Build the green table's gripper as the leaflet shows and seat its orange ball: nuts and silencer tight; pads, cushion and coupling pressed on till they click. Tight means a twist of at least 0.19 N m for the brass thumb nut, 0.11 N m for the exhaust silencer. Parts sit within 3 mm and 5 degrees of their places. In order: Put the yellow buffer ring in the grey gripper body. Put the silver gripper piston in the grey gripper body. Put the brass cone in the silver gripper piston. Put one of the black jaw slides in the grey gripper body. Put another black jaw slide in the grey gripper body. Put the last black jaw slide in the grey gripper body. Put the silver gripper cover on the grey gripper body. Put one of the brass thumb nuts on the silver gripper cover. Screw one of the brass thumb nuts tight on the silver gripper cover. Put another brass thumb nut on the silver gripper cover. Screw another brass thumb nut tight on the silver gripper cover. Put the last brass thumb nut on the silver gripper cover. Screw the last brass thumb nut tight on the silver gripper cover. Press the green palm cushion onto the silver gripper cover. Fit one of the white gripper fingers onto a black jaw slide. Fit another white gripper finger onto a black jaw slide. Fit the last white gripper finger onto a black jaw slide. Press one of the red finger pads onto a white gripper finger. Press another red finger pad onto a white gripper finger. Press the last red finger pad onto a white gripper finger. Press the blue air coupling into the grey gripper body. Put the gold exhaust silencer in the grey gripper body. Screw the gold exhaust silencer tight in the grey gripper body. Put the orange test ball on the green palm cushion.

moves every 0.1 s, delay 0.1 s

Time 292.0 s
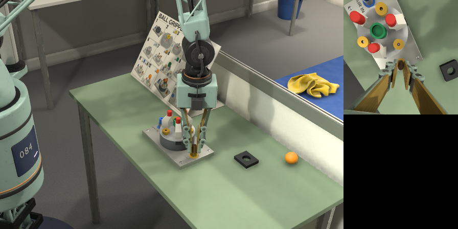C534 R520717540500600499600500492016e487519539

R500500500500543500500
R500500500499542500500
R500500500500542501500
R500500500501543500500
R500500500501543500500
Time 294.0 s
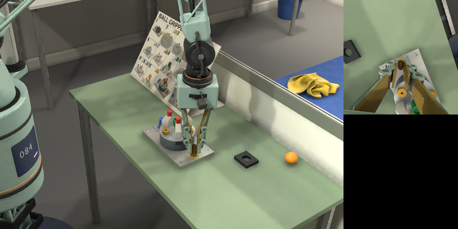C534 R520717540500600500400500506016e487519538

R500501501500542500500
R500501501501542500500
R500501501501542500500
R500501500500542500500
R500501500500542500500
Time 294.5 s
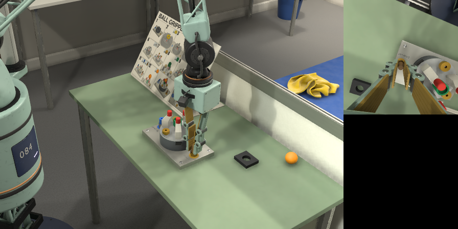C534 R520717540500600500433500574016e487519538

R500501501500534500510
R500501501499517500507
hold
hold
R500500500500490500500
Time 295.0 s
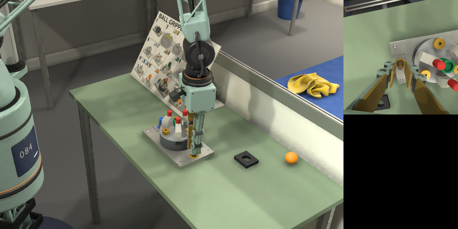C534 R520717540500600500474500596024e487519539

R500500500500474500500
R500500500500462500500
R500500500500458500500
R500500500500457500500
R500500500500457500500
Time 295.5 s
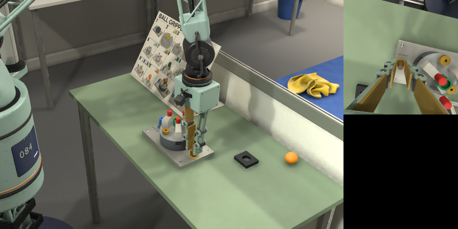C534 R520717540500600500432500574023e487519539

R500499500500458500500
R500499500500458500500
R500500500500458500500
R500500500500458500500
R500500500500458500500
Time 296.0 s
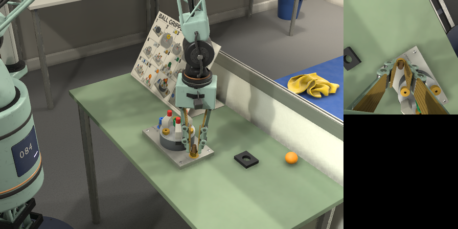C534 R520717540500600500400500504023e487519538

R500500500500458500500
R500500500500458500500
R500500500500458500500
R500500499500458500500
R500500499499458500500
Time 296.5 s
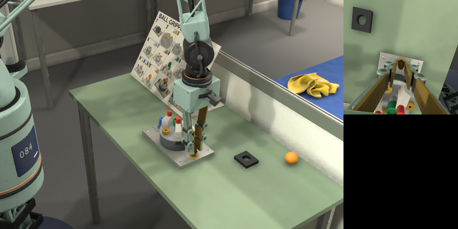C534 R520717540500600500426500433023e487519538

R500500500499458500500
R500500501500458500500
R500500500500458500500
R500500500500458500500
R500500500500458500500
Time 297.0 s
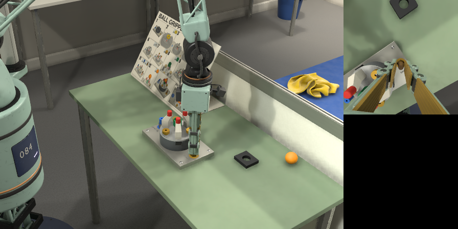C534 R520717540500600500494500400024e487519538

R500500500500458500500
R500500500500458500500
R500500500500458500500
R500500500500458500500
R500500500500458500500
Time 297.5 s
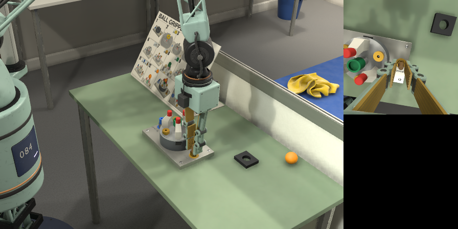C534 R520717540500600500566500425023e487519538

R500500500499458500500
R500500500499458500500
R500500500500458500500
R500500500500458500500
R500500500500458500500
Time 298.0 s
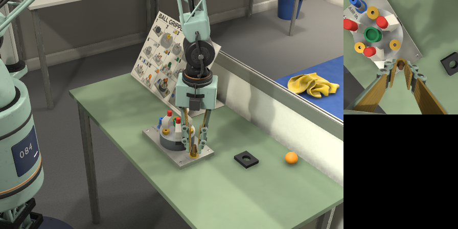C534 R520717540500600500600500493023e487519538

R500499500500458500500
R500500500500458500500
R500500500500458500500
R500500500500458500500
R500500500500458500500
